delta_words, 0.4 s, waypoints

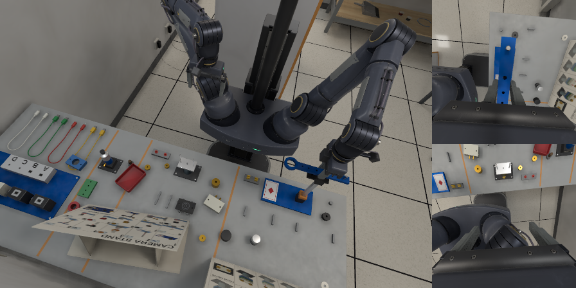R 8 648 649, 0 100 0, -96 0 29, 110. L 417 720 354, 0 100 1, -29 1 -96, 25. Base. Camera 1002, 6 85 53, 100 -7 0

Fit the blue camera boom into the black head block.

R right 0 L down 16 tipaway 0 close 25 B500500500
